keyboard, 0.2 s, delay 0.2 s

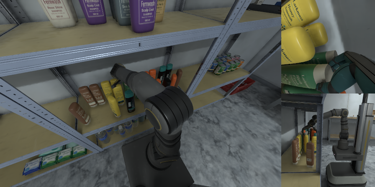R -87 441 497, 38 91 18, -41 -1 91, 30, tips 13 15 104, 18 58 105, 4 58 106. Base. Camera 640, 0 75 66, 100 0 0

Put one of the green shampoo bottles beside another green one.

> r3 s1 z4 thumb -1 -2 0 index 0 2 0 middle 0 3 0
